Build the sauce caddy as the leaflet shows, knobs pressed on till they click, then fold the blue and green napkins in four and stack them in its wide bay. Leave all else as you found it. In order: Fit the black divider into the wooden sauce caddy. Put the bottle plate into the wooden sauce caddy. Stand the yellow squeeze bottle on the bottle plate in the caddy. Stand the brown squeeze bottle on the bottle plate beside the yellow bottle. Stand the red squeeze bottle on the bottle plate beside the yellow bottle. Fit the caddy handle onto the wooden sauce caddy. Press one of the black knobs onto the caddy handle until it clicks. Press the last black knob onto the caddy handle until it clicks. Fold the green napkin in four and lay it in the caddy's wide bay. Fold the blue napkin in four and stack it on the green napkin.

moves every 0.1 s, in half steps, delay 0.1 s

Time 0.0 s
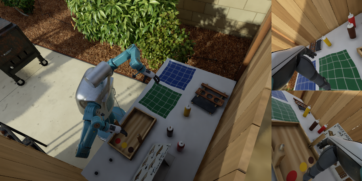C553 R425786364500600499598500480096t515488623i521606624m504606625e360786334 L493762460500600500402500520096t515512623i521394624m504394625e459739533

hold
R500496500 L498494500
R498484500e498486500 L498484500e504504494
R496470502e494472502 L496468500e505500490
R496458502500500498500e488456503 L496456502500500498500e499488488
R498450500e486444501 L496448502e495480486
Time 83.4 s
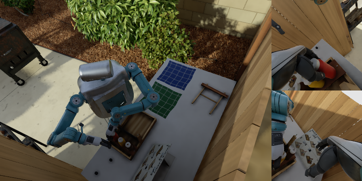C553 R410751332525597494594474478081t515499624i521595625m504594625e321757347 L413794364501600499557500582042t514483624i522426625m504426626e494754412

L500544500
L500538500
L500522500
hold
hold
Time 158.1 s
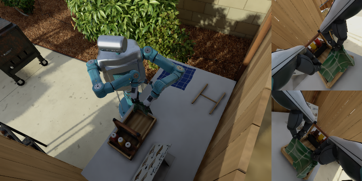C553 R463776426511599495461500408000t514544623i524544624m504555624e400730427 L483776412492599509572500570000t512458623i522451625m504448624e548756473

hold
hold
hold
R494522494e494498498 L494522494
R489544487e486498495 L489546487
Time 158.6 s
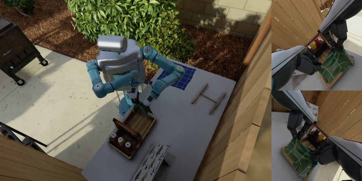C553 R463777426511599495461500408000t514544623i524544624m504555624e399730427 L483777412492599509572500570000t512458623i522451625m504448624e547757473

R483564479e482514493 L485566479
R482572475 L484570475
R482566475 L482564475
R480552475e475538490 L482552473
R478546470 L478546468
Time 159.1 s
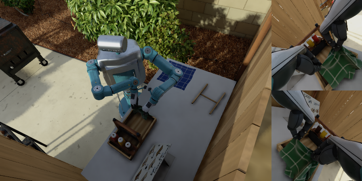C553 R458793420511599495461500408000t514544623i524544624m504555624e394737424 L478793406492599509572500570000t512458623i522451625m504448624e542764471

R474546464 L474546464
R469548454 L469548454
R463552447 L463552447
R460556445 L461556445
R461558445e462520496 L463558447
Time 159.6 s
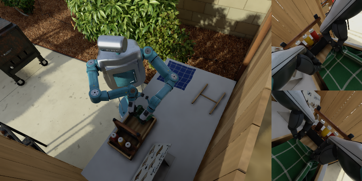C553 R450806408511599495461500408000t514544623i524544624m504555624e384744422 L470806394491599510572499570000t512458623i522451625m504448624e530769463

R467558452e470520498 L469558454
R471554458e476522500 L473554458
R476550466e482524503 L476550466
R480542473e488518501 L482542473
R489524485e494512502 L489524485
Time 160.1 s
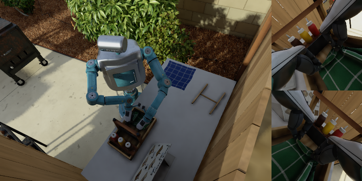C553 R442820397511599495461500408000t514544623i524544624m504555624e378749422 L463820383492599510572499569000t512458623i522451625m504448624e516772457

R496508494
hold
hold
hold
hold
L502500500
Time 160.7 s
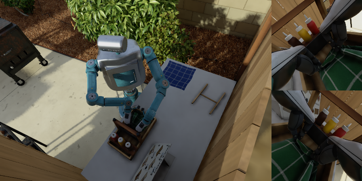C553 R442822396511599495461500408000t514544623i524544624m504555624e378750423 L462822382492599509572500570000t512458623i522451625m504448624e516772457

L502498498
L502498498
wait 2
R498502498t504523488i495491495m501489494 L500502498t506475488i497520490m501507496
R496506496t502508496i499502500m502497498 L498506498t505490495i499503498m501499499
R496508496500502500500t501490501i500515502m502506500 L496506496t504507500i500490500m500491500
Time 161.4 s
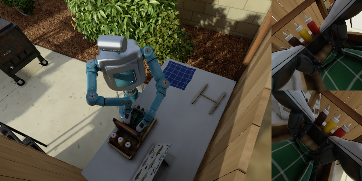C553 R442822396511599495461500408000t514545623i524544624m503555624e378750423 L462822382492599509572500570000t512458623i522451625m504447624e515772457

R496506496t501484502i500517502m502510501 L496506496t503514501i499485500m500489501
R496504494t501482502i500516501m502510501 L497504492t504516502i499485499m500489501
R493502489t500490501i499510500m501505501 L493502489t501510502i500491500m500495501
R491500487t500497500i499504500 L491500487t500503501i500498500
R489498485i500501500 L489500487
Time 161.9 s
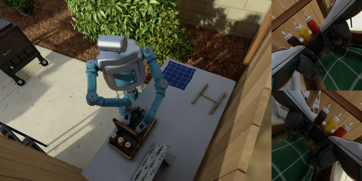C553 R440824394511599495460500408022t515528624i524565625m506565625e376751423 L460823380492599509572500570023t516472624i521434625m504435625e512772455

R491494485 L491496485
R493486488 L491486487
R496472496 L496470494
R502456504i500501500m500501500 L502456504i500499500m500499500
R507440514t500499500e498464494 L511440513
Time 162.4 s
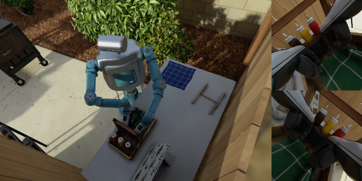C553 R438819391511599495460500408022t515528624i524565625m506565625e374748422 L459819377492599509572500570021t515472625i521435625m504435625e510769453

R513430523t500497500i500503500m500503500e504456494 L519430517t500502500i500498500m500497500
R516422537t500496500i500504500m500504500e508456497 L530422528t500504500i500496500m500496500
R521416551t500498500i500502500m500502500e512458501 L542416537t500503500i500498500m500498500
R522414562t500494500i500505500m500505500e518456501 L549414543t500506500i500494500m500495500
R524414564t500498500i500502500m500502500e522454501 L551412543t500502500i500498500m500498500
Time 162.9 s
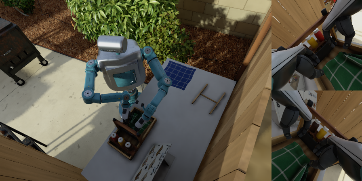C553 R442799401512599494460499408029t515525624i524569625m506569625e376736421 L466799384492599508572500570029t515475625i521431625m504431625e525763457

R522418560t500493500i500507500m500507500e528454504 L549418541t500507500i500493500m500493500e557466522
R523422554t500498500i500502500m500502500e531434510 L546422537t500502500i500498500m500498500
R517438545t500494500i500506500m500506500e527426514 L536438532t500507500i500494500m500494500
R512458533e519442513 L525458524
R505478514t500496500e507466509 L513478511t500504500
